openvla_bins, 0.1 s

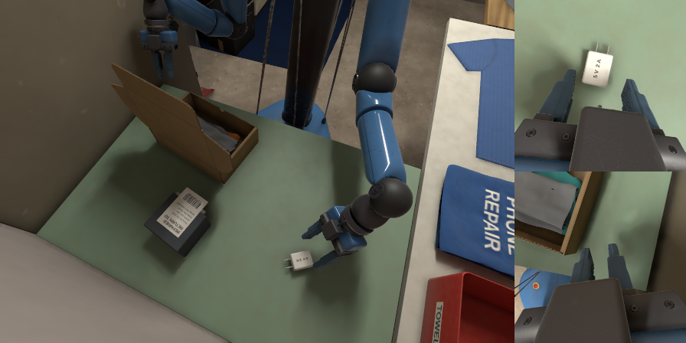R -294 -310 818, -2 85 53, -100 -6 6, 22. L 138 188 618, -50 62 60, -26 -78 57, 62. Base. Camera 702, -2 -47 -88

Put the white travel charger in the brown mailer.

128 128 128 128 128 128 59 123 133 132 127 128 128 168 128 128 128
